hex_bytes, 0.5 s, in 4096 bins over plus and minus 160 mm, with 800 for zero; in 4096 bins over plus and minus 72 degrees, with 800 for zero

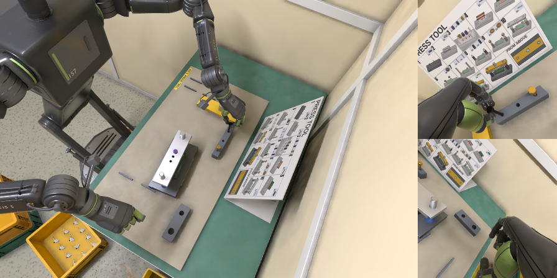R -191 790 151, 0 100 0, 96 0 -26, 26, tips 16 19 107, 17 75 108, 6 44 74, -10 40 66, -21 39 59. L 143 864 528, 0 100 0, -89 0 46, 8, tips 15 -34 124, 24 -57 125, 6 -57 126, -10 -43 56, -22 -42 51. Base. Camera 972, 6 88 46, 100 -7 0

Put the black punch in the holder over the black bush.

800800800800800800BAC8008008008008008008008008008008008008008008007FD7FA766800800800FFF800800800800800800800800800800800800800800800800800800
